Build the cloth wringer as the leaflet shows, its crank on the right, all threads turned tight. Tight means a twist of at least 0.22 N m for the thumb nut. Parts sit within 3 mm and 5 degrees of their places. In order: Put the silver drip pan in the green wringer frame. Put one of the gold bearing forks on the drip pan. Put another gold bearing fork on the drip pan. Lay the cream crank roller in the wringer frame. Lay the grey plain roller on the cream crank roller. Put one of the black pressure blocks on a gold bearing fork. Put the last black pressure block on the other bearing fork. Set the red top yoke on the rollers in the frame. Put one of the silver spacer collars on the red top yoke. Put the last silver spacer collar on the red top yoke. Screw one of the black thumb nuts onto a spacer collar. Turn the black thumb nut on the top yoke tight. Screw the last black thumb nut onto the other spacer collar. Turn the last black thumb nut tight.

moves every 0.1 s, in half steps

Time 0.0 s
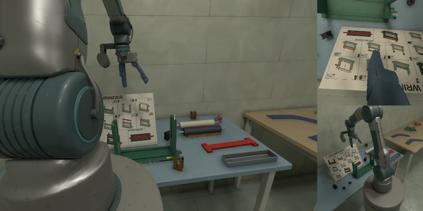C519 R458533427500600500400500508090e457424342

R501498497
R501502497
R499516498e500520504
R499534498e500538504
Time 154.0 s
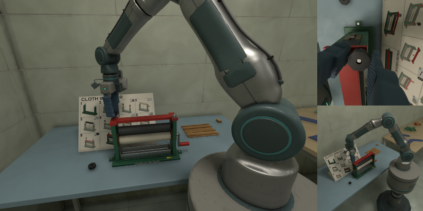C519 R445562411500600501517499598032e513452361

hold
hold
R504496495500502500510
R504496495500502500507
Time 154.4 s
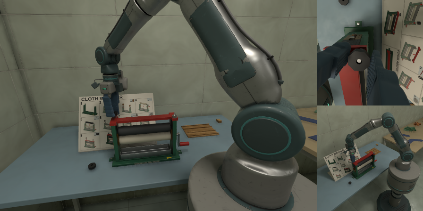C519 R445562411500600501518499598032e513452361

hold
R503498496
hold
hold
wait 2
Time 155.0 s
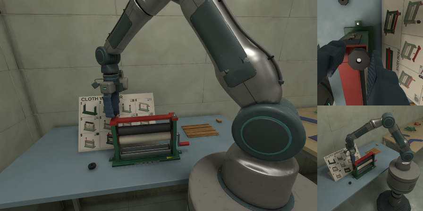C519 R446562411500600501520499598039e513452361

R502472499500500500516
R495448498500494500500
R459444490500468500500
R417466481500440500500
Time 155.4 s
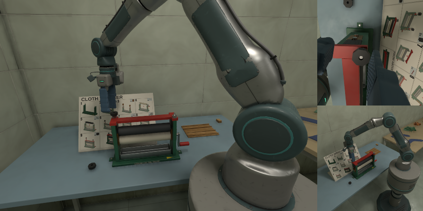C519 R440553410500600501506499600055e513451360

R392488472500424500500
R393500464500420500500
R411524452498420501500
R432550441499420503500
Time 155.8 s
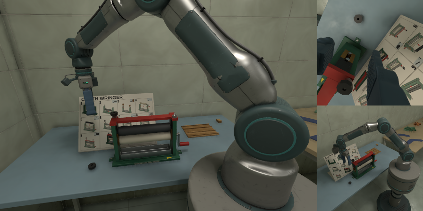C519 R420556403501600500451500587055e500460360

R458576434499422503500
R476586434499422503500
R488596439499422503500
R491600446501422502500
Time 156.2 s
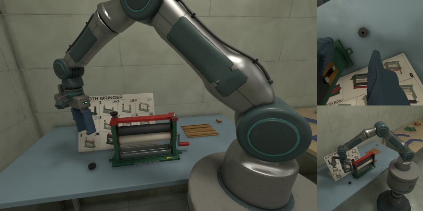C519 R415572391500600500416500554055e492465357

R493604458500422500500
R496602471498426501500
R500584487498442501500
R503558494499458503500
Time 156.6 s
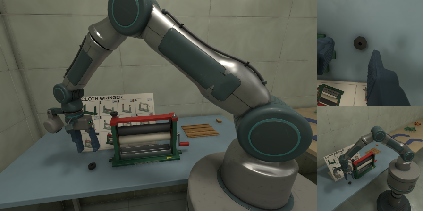C519 R413594385500600500400500503055e485473357

R503526496501478502500
R503508496
R501496497500500500500
hold
